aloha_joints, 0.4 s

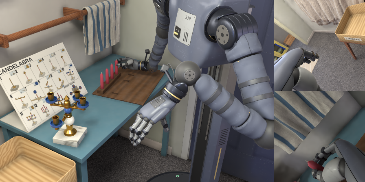R joints -34 43 -24 35 78 74 107, 132 -686 100, 100 -1 -4, -1 -100 0, 13, tips 15 30 124, 24 57 126, 7 59 125, -10 40 61, -21 40 55. L joints -5 41 3 144 32 -95 30, 386 278 313, 0 0 -100, -100 0 0, 96, tips 15 12 123, 21 -105 124, 4 -107 125, -13 -107 122, -28 -104 102. Torso joints 847. Base. Camera 735 935 882, -36 -79 -49, -91 40 3
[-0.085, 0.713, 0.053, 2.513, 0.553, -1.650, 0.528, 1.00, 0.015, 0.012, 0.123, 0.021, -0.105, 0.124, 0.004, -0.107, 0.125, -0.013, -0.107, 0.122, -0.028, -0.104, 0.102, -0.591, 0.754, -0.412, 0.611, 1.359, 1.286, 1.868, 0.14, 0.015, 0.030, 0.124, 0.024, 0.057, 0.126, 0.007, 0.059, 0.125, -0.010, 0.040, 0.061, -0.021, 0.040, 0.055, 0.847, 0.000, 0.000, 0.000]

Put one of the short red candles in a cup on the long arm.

[-0.085, 0.713, 0.054, 2.512, 0.553, -1.650, 0.528, 1.00, 0.015, 0.012, 0.123, 0.021, -0.105, 0.124, 0.005, -0.106, 0.125, -0.013, -0.107, 0.122, -0.028, -0.104, 0.102, -0.751, 0.827, -0.335, 0.835, 1.432, 1.274, 1.772, 0.00, 0.017, 0.042, 0.121, 0.022, 0.050, 0.124, 0.006, 0.054, 0.123, -0.010, 0.041, 0.057, -0.021, 0.041, 0.052, 0.847, 0.000, 0.000, 0.000]
